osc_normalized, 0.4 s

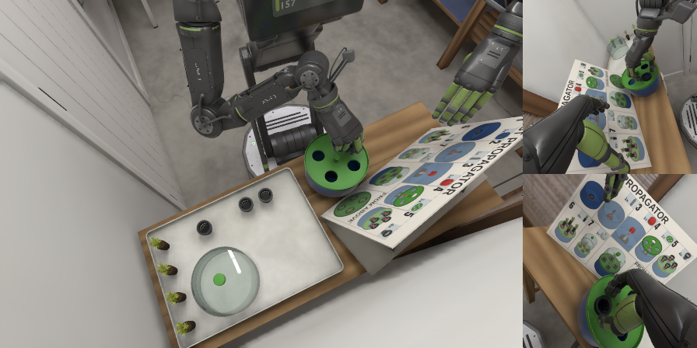R 339 22 106, 0 1 -100, 88 48 0, 39, tips 15 20 124, 24 74 126, 6 74 126, -10 41 66, -22 41 57. L 363 249 218, 1 1 -100, -60 80 0, 96, tips 15 12 123, 21 -106 124, 4 -106 125, -13 -107 122, -28 -104 102. Base. Camera 654 -213 811, -38 2 -93, 27 96 -9

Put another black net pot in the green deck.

[0.082, -0.315, 0.174, -0.001, 0.001, -0.105, 0.03, 0.000, -0.011, 0.000, 0.000, 0.012, 0.000, 0.000, 0.012, 0.000, 0.000, 0.000, 0.000, 0.006, -0.013, 0.011, 0.000, 0.000, 0.000, 0.000, 0.000, 0.000, -1.00, 0.000, 0.000, 0.000, 0.000, 0.000, 0.000, 0.000, 0.000, 0.000, 0.000, 0.000, 0.000, 0.000, 0.000, 0.000, 0.000, 0.000, 0.000]
